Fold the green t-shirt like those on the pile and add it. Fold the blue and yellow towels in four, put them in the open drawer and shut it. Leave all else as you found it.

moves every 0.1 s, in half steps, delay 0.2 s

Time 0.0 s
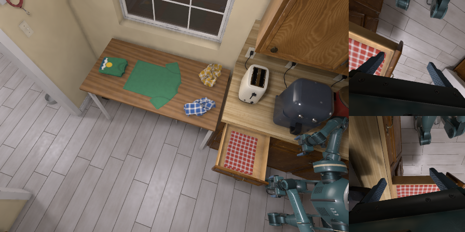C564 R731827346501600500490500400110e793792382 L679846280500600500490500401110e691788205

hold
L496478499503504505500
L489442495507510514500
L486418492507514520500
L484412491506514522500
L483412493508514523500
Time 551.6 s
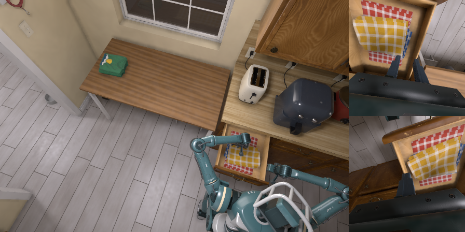C564 R676837307507598519406500535000e737762264 L614826348504599511406500534033e537771329

L452482493
L484494498
hold
hold
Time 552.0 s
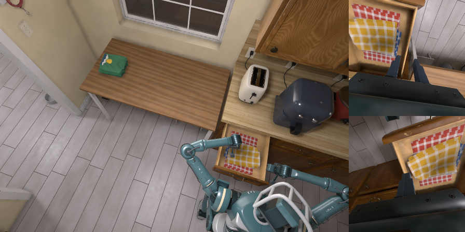C564 R676837307507598519406500535000e737762264 L603822346505599513406500535033e526772323

B499500500
B490500500
L500500500 B476500500
B461500501
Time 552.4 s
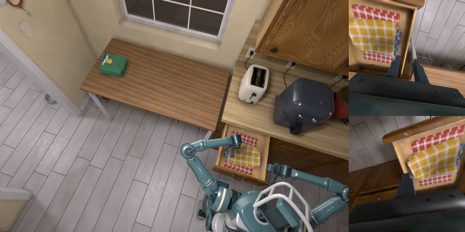C564 R676837305507598519406500535000e737762263 L602823344504599512406500534033e526772322

B452500501
B451500501
B460500500
B476500500
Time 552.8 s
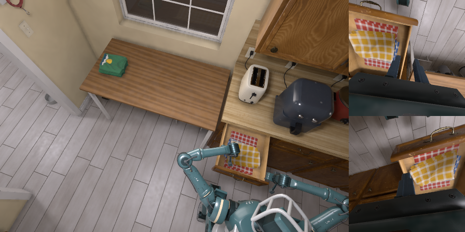C564 R669836288507598519406500534000e730762246 L596822327504599513406500534033e520772304

hold
hold
hold
hold
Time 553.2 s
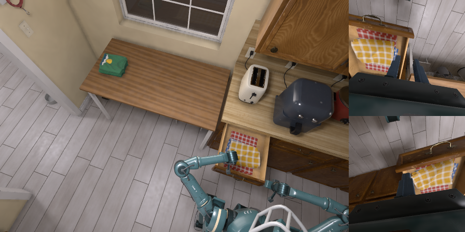C564 R667837283507598519406500534000e728762240 L594822322504599513406500534033e517772298

hold
hold
R491516494502500499500
R483532487505500497500
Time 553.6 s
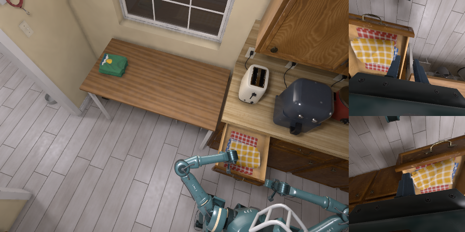C564 R667837283507598519406500534000e728762240 L594822322504599513406500534033e518772299

R479538486507500498500
R479538486506500500500
R477538486504500499500
R478538488505500497500
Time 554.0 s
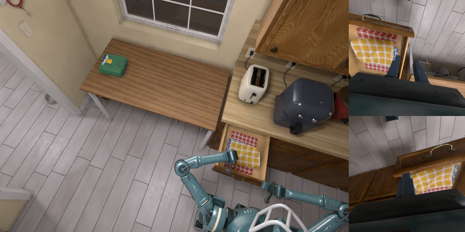C564 R663844280508597523406500535000e725763245 L594822322504599513406500534033e518772298

R483542495507500498500
R489546503507500498500e477518533
R492548508505500497500e479522534
R491546510505500497500e481524532
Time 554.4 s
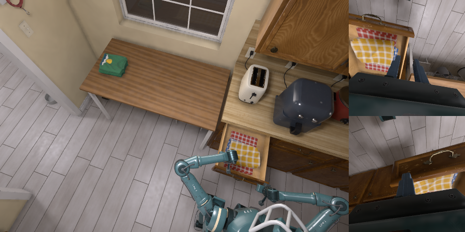C564 R660853279510596528406500535000e720767253 L594822322504599513406499534033e518772298

R491548510506500500500
R492546508506500500500
R495528505
hold
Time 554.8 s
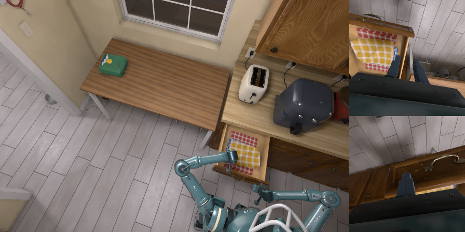C564 R657864281511594532406500535000e716773260 L594822322504599513406499534033e518772298

hold
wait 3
R502500501
hold
R501500502
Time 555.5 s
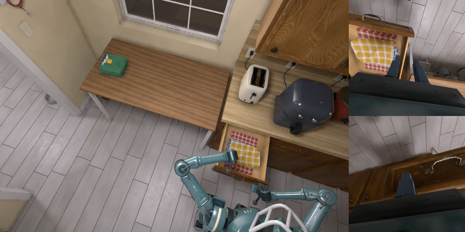C564 R657864281511594532406500535000e716774260 L594822322504599513406500534033e518772298

hold
hold
R504504507502500499500
R506508516
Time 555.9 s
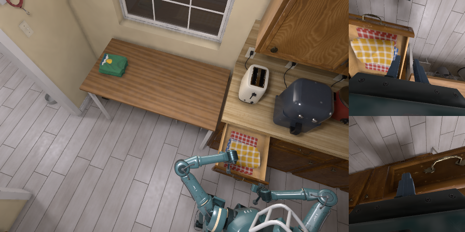C564 R658864281511594532406500534000e716774260 L594822322504599513406500534033e518772298

R507510520502500499500
R507508520502500499500
R506508518504500499500
R505508520505500497500
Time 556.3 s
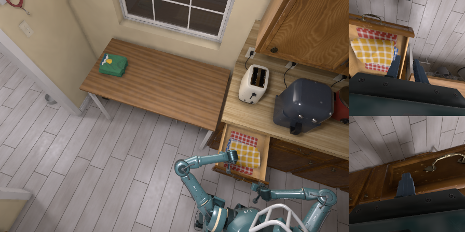C564 R659866285512593533406500535000e716775261 L594822322504599513406500534033e518772298

R507506520
R510502525504500499500
R510502525504500499500
R510502525505500497500
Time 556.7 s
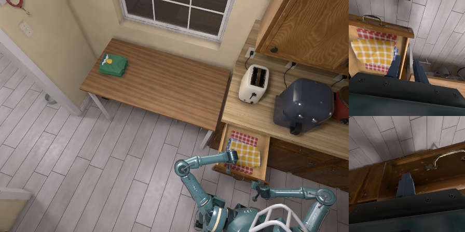C564 R660867288513592536406500534000e716776261 L594822322504599513406500534033e517772298

R510500525505500497500
R511500528507500498500
R514500535509502498500
R518500542509502496500
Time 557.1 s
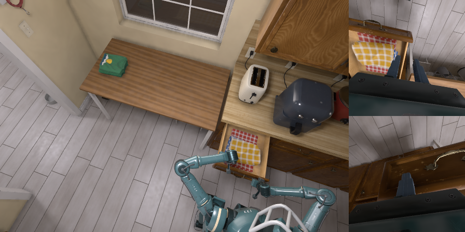C564 R662867294514591539406500534000e716777261 L594822322504599513406500534033e517772298

R519498546512500495500e495496503
R519498544512500495500
R519498546512500495500
R519498546512502495500
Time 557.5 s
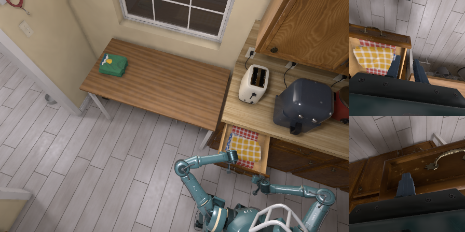C564 R665868301516588545406500534000e716777261 L594822322504599513406500534033e518772298

R519498546512502495500
R519498546511500497500
R519498546511500497500
R519498546514500495500
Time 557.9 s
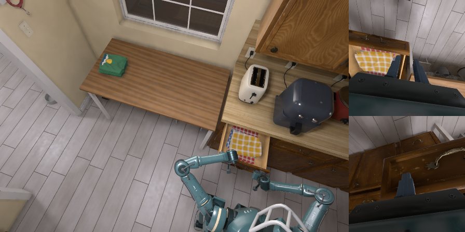C564 R668868310519584551406501534000e715778262 L594822322504599513406500534033e518772298

R517498544512500495500
R519498544512502495500
R519498546512502495500
R519498546511500497500
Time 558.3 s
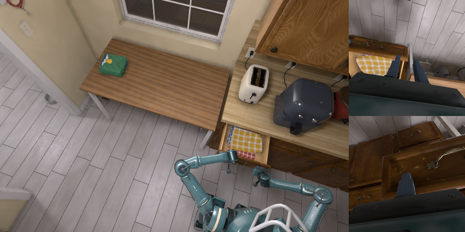C564 R671868320521579558406501534000e715780263 L594822322504599513406500534033e518772298

R519498546511500497500
R519496546512502495500
R519496546512502495500
R519496544511500497500
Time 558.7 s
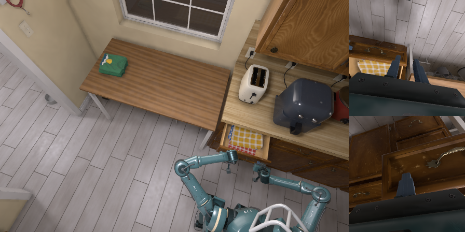C564 R674868328523574563406500534000e714782264 L594822322504599513406500534033e518772298

R519498544511500497500e492506506
R519498544511500497500
R519498544511502497500
R519498544511502497500
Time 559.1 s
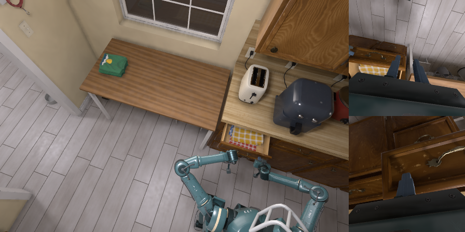C564 R678868337525568568406500534000e713784265 L594822322504599513406500534033e517772298

R519498544509500496500
R519498544509500496500
R519498544509502496500
R519498544509502496500
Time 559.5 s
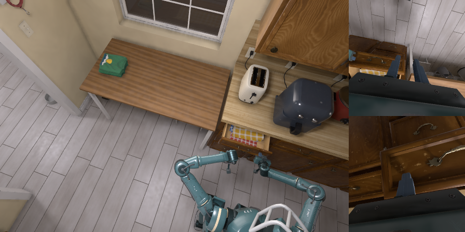C564 R681868345526563573406500534000e711787267 L594822322504599513406500534033e518772298

R517498544509500496500
R517496544511500497500
R519496544511500497500
R519496544509500496500
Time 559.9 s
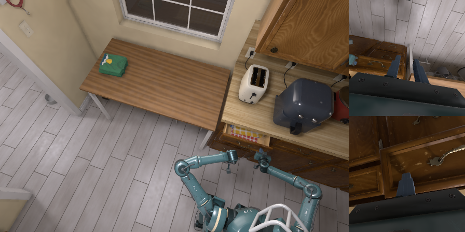C564 R684868354528558577406501534000e709791268 L594822322504599513406500534033e518772298

R518498542509500496500
R516498540509502496500
R512498526
hold
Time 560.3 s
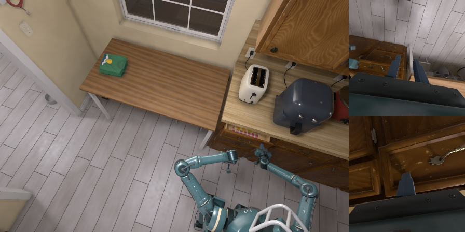C564 R687867363529551581406501534000e706795270 L594822322504599513406500534033e518772298

hold
hold
R501500504
R502500509
R503500511502500501500
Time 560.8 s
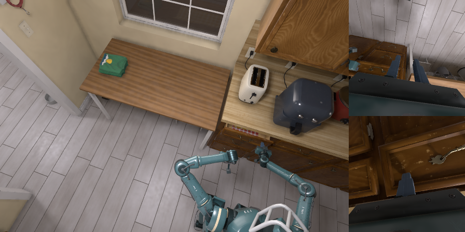C564 R688867365530550581406501535000e706795270 L594822322504599513406500534033e518772298

R505500512
R505500512
R505500514
R505500514
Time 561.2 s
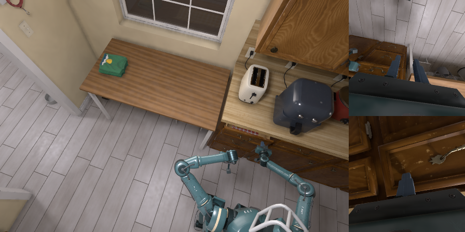C564 R689867368530550581406500535000e705796271 L594822322504599513406500534033e517772298

R505500512
R505500512
R505500512
R505500514
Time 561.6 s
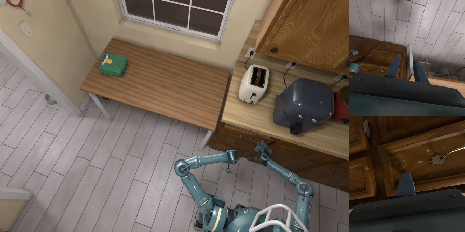C564 R690867370530550581406500535000e704797271 L594822322504599513406500534033e518772298

R505500512
R505500512502500501500
R505500512
R507500514
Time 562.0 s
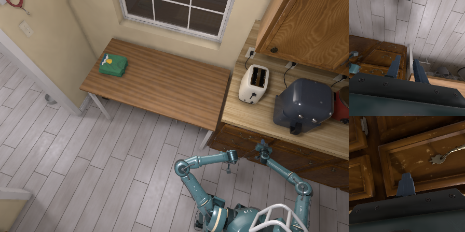C564 R691867372530549582406500534000e703798272 L594822322504599513406500534033e518772298

R507500514501500498500
R505502512
R504502509
R504502509
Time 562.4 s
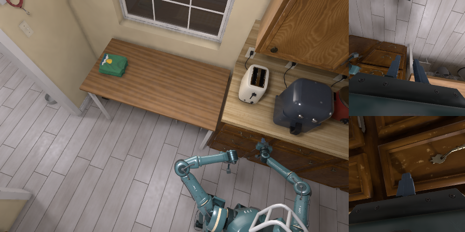C564 R692867374530549582406500534000e702799272 L594822322504599513406500534033e518772298

R503502511
R503500511
R502500509502500501500
R504500509
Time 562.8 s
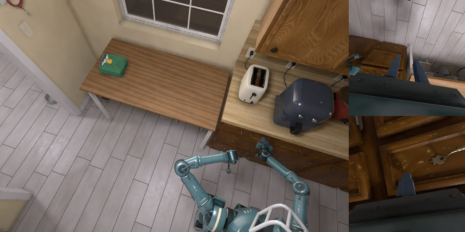C564 R693867377530549582406500534000e700800273 L594822322504599513406500534033e518772298

R503500511
R504500516
R500502500
hold
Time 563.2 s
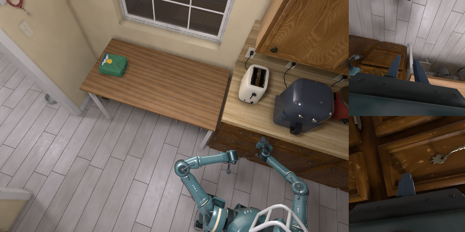C564 R693867377530548582406500535000e699801273 L594822321504599513406499534033e518772298

hold
hold
hold
hold
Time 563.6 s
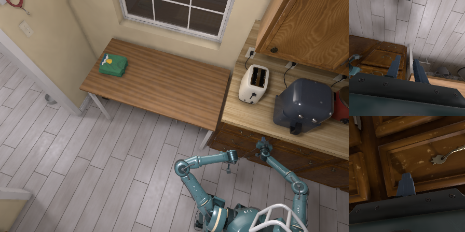C564 R693867377530548582406500535000e700801273 L594822322504599513406500534033e518772298

R489492470498498499510
R477484438498498501511
R473480422498500501500
R471482422498500501512
R474478421493500502500
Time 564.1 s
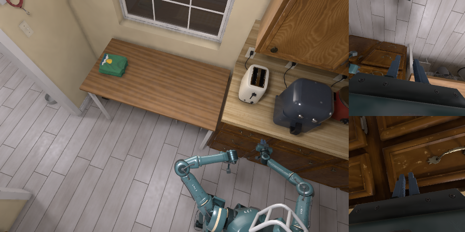C564 R689865366529549582406500534011e706794270 L594822322504599513406500534033e518772298

R477470417491500504513
R479468416489500503500
R480468414489502503513e523450475
R480468414489502503500e521450475
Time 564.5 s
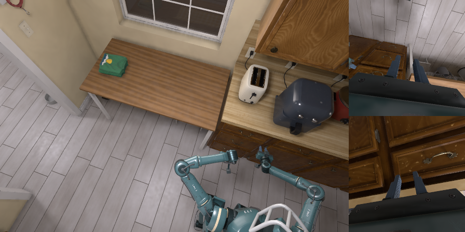C564 R684859349528554579406500533032e714785265 L594822322504599513406500534033e518772298

R480468414488500505513e520454472
R479470416488500505500e520460472
R480472420489500503500
R487482449
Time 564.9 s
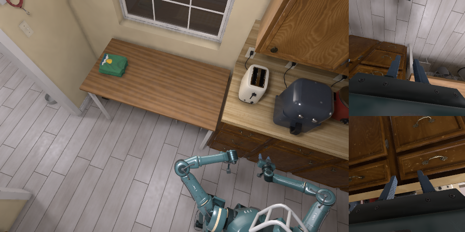C564 R679852331526561574406500534054e718776259 L594822322504599513406500534033e518772298

R497494481496502501500
hold
R499500502500500500500
hold
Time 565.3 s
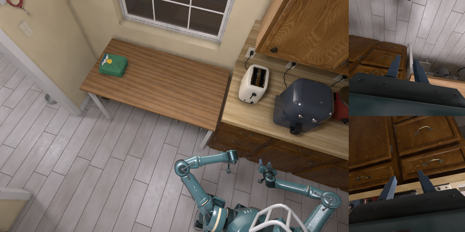C564 R678850324526564572406500534054e719773257 L594822322504599513406500534033e518772298

hold
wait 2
R499500498
hold
hold
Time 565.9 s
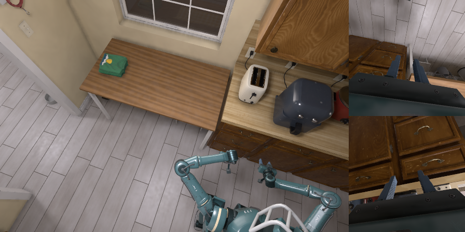C564 R677850324526564572406500534054e719773257 L594822322504599513406500534033e518772298

hold
hold
hold
hold
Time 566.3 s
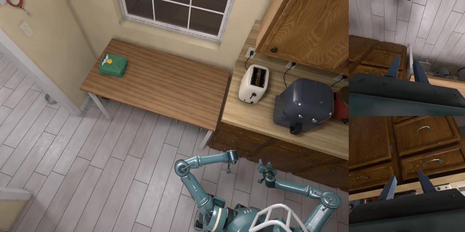C564 R677850324526564572406500534054e719773257 L594822322504599513406500534033e518772298

hold
hold
hold
hold
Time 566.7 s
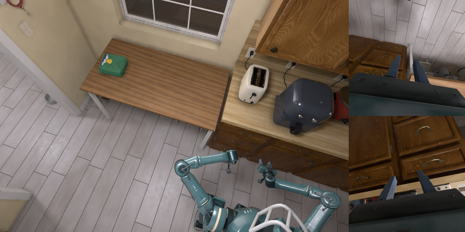C564 R677850324526564572406500534054e719773257 L594822322504599513406500534033e518772298

done
